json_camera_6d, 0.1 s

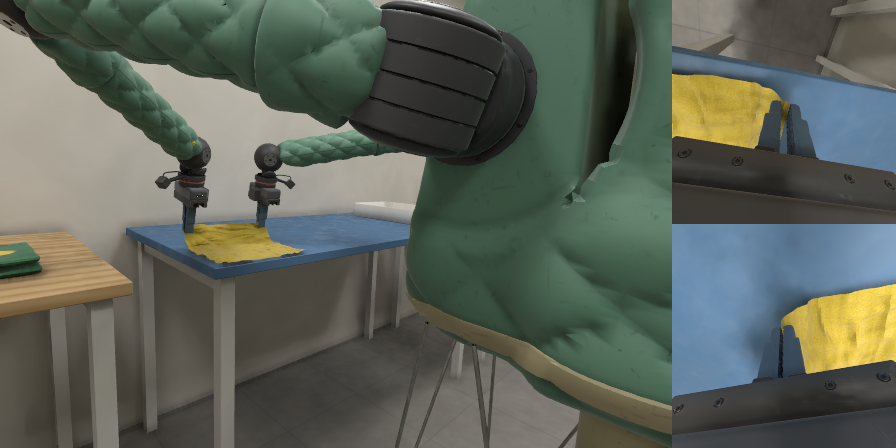R -241 -4 1208, -17 95 27, 68 31 -67, 2. L -410 10 1048, -17 95 27, -67 -31 67, 9. Base. Camera 1040, 4 -99 -14
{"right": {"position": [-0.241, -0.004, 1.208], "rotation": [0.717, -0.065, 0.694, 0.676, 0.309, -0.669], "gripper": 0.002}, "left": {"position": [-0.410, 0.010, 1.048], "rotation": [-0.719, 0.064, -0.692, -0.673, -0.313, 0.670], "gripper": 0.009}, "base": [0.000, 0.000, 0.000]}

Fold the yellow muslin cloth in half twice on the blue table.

{"right": {"position": [-0.225, -0.015, 1.193], "rotation": [0.717, -0.067, 0.694, 0.656, 0.401, -0.639], "gripper": 0.001}, "left": {"position": [-0.396, -0.001, 1.032], "rotation": [-0.719, 0.068, -0.692, -0.655, -0.400, 0.641], "gripper": 0.005}, "base": [0.000, 0.000, 0.000]}
